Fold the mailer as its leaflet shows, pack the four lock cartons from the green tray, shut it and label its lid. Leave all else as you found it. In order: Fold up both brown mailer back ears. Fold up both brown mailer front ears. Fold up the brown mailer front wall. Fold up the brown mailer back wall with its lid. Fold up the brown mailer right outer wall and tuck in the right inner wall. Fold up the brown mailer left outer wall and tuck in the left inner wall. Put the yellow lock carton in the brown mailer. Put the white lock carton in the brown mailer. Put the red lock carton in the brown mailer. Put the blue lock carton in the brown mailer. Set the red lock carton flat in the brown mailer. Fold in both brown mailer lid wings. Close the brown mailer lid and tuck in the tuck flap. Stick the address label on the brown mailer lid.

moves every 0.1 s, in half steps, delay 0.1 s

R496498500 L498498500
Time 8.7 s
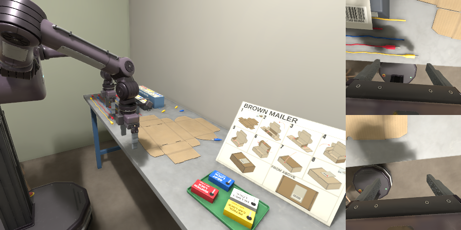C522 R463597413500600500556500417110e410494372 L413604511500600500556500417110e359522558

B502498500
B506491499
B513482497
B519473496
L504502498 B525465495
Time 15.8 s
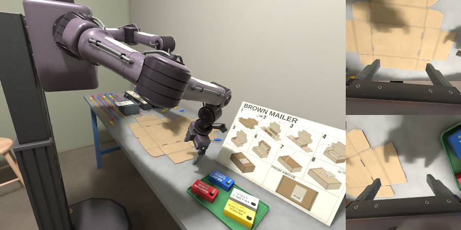C522 R528607417479594527526532409110e497517342 L495577472500600500550500414110e444495523

R511486555487484489500e542484570
R514482545489486489500e533480560
R518480537489486487500e529474557
R520480529487488487500e525472555
R519478523489490487500e521474549
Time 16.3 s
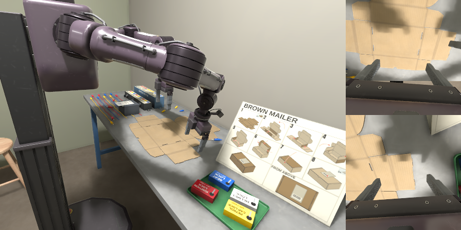C522 R532603430487598513543518411110e507512358 L495577472500600500550500414110e444495523

R519478517489492489500e514476541
R519480513491494488500e512478535
R515484511493494490500e510482532
R510486507494496492500e508484528
R506490504
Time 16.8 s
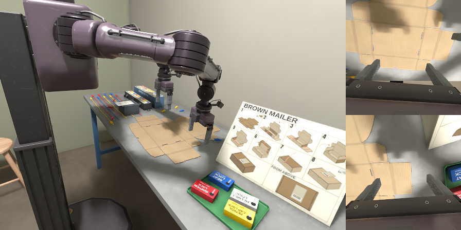C522 R538599434496600504550506413110e511505368 L495577472500600500550500414110e444495523

hold
hold
hold
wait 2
R494496502
hold
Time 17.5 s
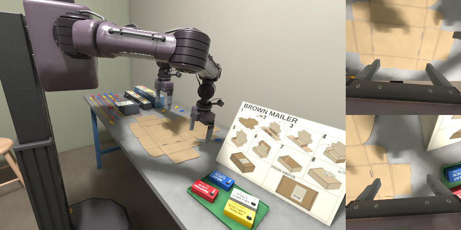C522 R539598435497600503550504413110e511504369 L495577472500600500550500414110e444495523

R494496500
hold
hold
R497506520500500498488 L500524546500500500488e487482517
R498516540500500498482 L503548592498500498482e470480540
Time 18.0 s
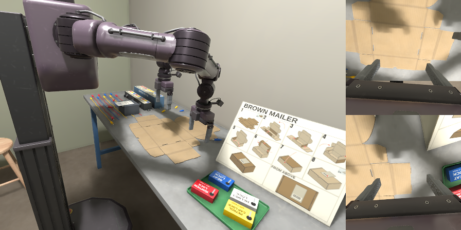C522 R538598435498600503550504413110e511504369 L495577472500600500550500413110e444495523

R497520552500500500500 L504556612e465502548
R497518552500500500478 L504556610496500498481e470516538
R497518546 L504558606
R498518542502500500494 L506554602498502498494
R498516544 L505554602498502496500
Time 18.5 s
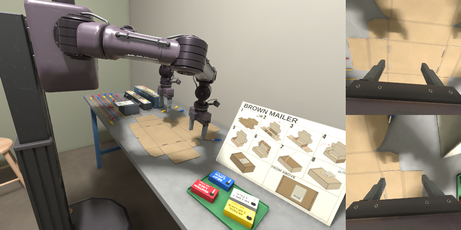C522 R538603449498600503550504413080e513507381 L497594502500600498550498413080e435495534

R496518546 L504556606
R497518548 L504558608498500498500e494530506
R496516544 L503552600e502528498
R497510526 L501530560500500498500e504520496
Le504510496
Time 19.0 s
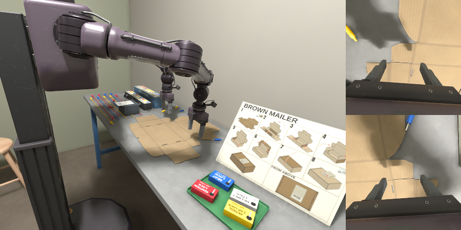C522 R538609461497600504550505413080e512511394 L499609530502600495549495413080e431503538

hold
hold
hold
L498500500
hold
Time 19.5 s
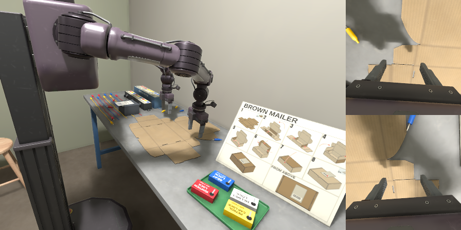C522 R538609461498600504550505413080e511511395 L499609530503600496549495413080e430504538

R500500498 L496498498
hold
L496498498
hold
hold
R496542498 L498544496
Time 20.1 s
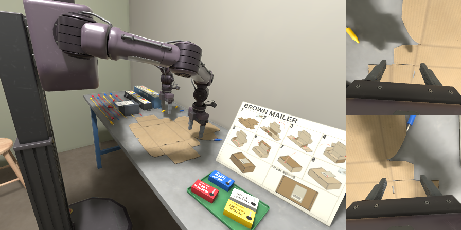C522 R539609461498600504550505413080e511511395 L498609531503600496549495413080e430504539

R494584498 L498584492
R494576498 L496576492
R496540500 L498540496
R496514498 L496514498
L496504498
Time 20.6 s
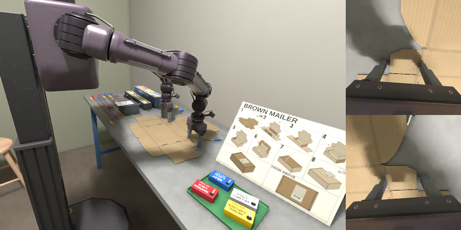C522 R538623461498600504550505413080e509519399 L499623530502600495549495413080e433513535

hold
hold
L496504496
R494502500 L498502494
R490502509 L501502488e509500489
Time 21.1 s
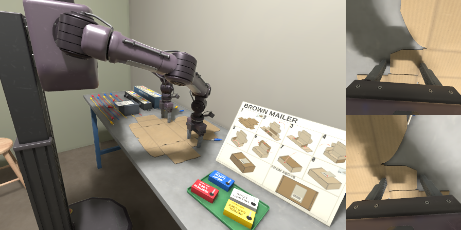C522 R538623461498600504550504414080e509519400 L499623530502600496549496413080e434513534

R487502515 L505502482
R485502515 L507502480
R489500511 L505500486
R490498509 L503498488
R492494506502500500500 L500494492498500498500
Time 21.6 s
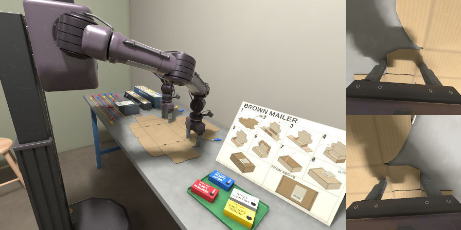C522 R537623463499600503550503413081e508519402 L500623527502600497549496413081e435513532

R492488504498500498500 L500488492502500502500
R492480504496500496500 L502480492504500502500
R490468509502500500500e502482504 L503468488498500498500
R487458515510500507482e505478488 L505458484490500495482
R481446525521500513500e508480468 L511446473479502487500
